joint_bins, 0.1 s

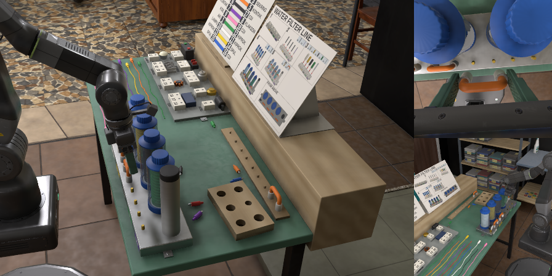R joints 5 10 110 2 52 -10, 393 -88 162, 14 1 -99, 8 -100 0, 72. Torso joints 395. Base. Camera 330 -1166 957, 21 80 -56, 97 -23 2

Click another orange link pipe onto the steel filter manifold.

129 135 133 128 116 127 144 128 128 128 128
